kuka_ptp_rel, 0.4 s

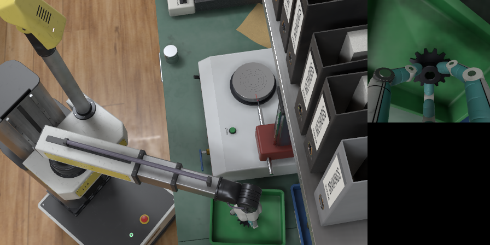R joints -22 109 114 0 -90 -14, 665 247 851, 0 0 -100, 81 59 0, 27, tips 0 -20 145, 20 11 145, -18 11 145. Torso joints 618. Camera 889 -129 2646, -33 27 -91, 77 63 -9

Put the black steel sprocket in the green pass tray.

GRIP(12.3)
SET_index({index_x -0.7, index_y -0.3, index_z -1.0})
SET_middle({middle_x -0.6, middle_y -0.7, middle_z 1.0})
SET_torso({t1 -19.1})
